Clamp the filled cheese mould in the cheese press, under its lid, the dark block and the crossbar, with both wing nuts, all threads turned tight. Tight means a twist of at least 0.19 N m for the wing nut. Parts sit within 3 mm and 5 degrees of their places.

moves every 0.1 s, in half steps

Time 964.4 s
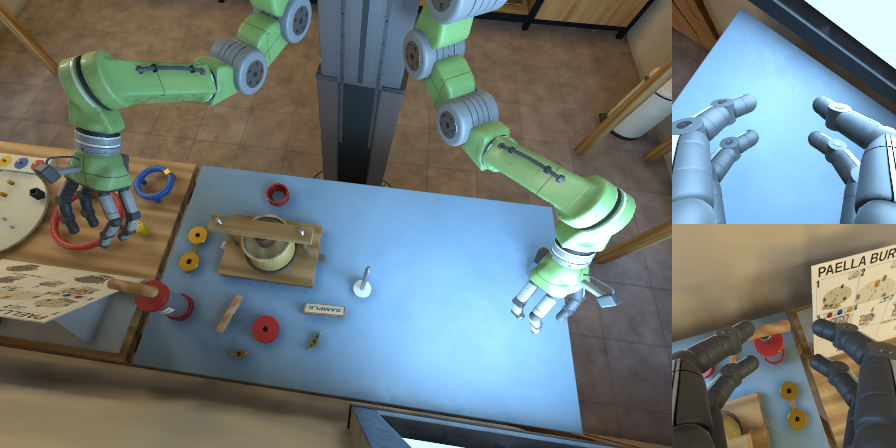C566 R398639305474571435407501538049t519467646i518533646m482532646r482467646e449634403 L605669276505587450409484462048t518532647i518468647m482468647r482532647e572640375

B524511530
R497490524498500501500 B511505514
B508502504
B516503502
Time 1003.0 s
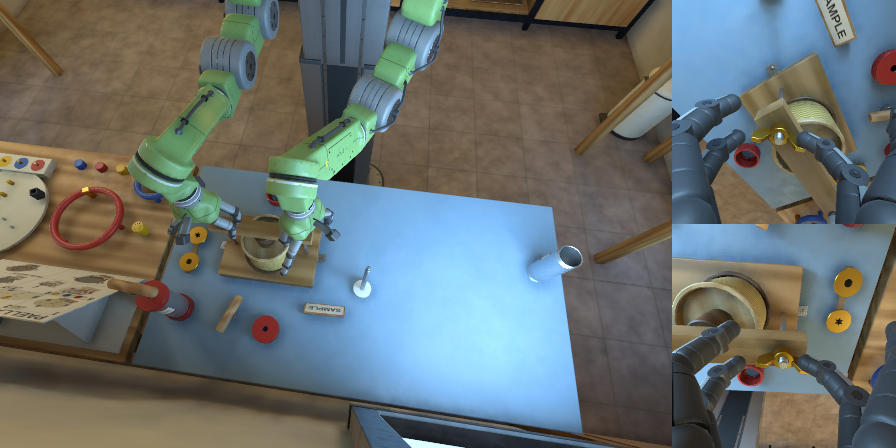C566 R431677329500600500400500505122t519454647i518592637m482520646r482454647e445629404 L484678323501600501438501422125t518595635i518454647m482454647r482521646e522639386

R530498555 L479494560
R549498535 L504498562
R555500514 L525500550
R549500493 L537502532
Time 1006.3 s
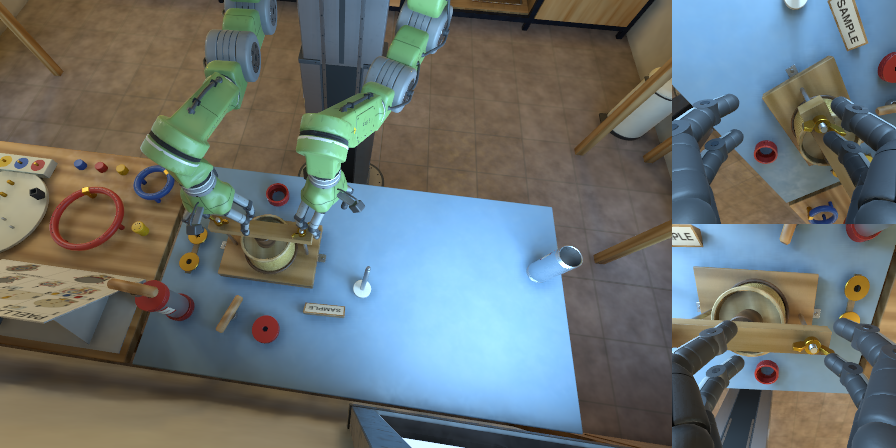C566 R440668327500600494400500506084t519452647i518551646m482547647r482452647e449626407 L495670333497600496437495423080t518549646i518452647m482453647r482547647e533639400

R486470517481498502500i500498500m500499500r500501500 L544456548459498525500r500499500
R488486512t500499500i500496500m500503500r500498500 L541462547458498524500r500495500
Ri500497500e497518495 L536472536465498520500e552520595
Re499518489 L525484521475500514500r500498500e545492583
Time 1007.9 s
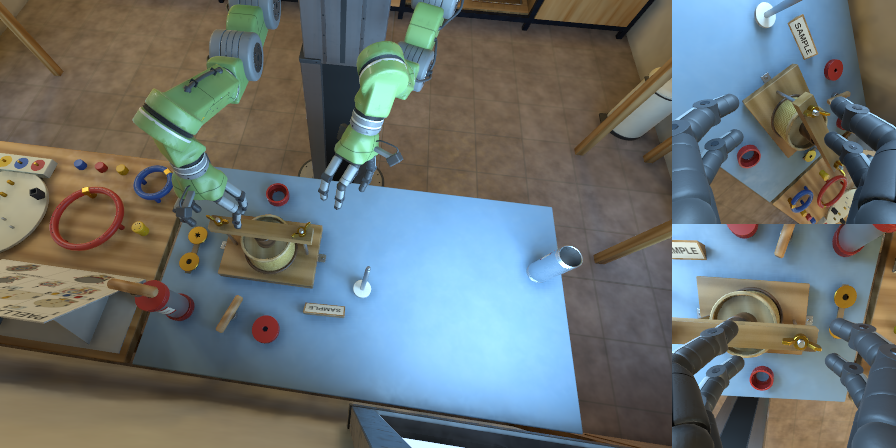C566 R437663329499599483400500505080t519452647i518549647m482548647r482452647e448630410 L506659342476588460443454432080t518548646i518452647m482452647r482548646e547650424

hold
hold
hold
hold
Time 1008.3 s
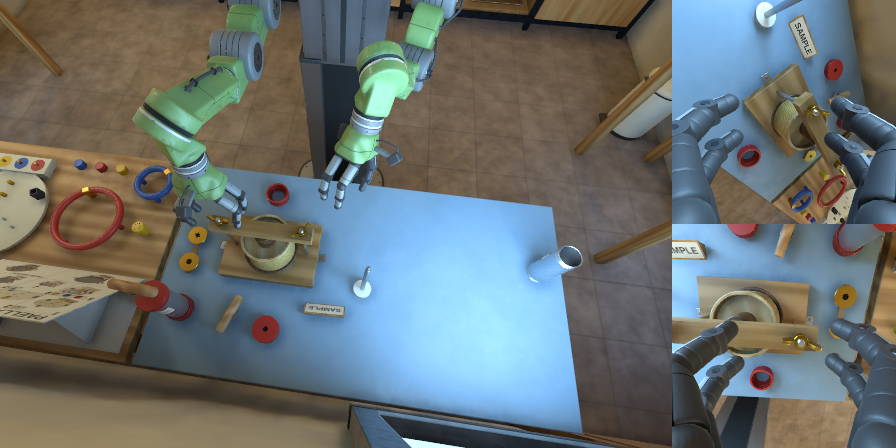C566 R437663329499599483400500505080t519452647i518549647m482548647r482452647e448630410 L506659342476588460443454432080t518548646i518452647m482452647r482548646e547650424

hold
hold
hold
hold
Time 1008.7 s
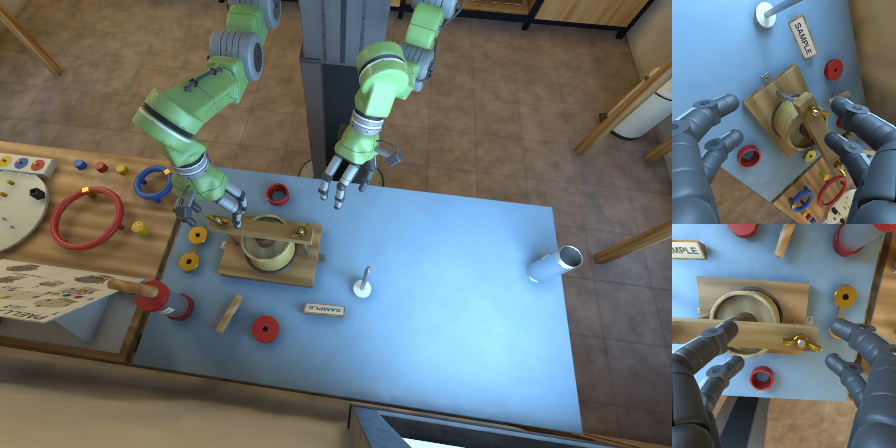C566 R437663329499599483400500505080t519452647i518549647m482548647r482452647e448630410 L506659342476588460443454432080t518548646i518452647m482452647r482548646e547650424

done
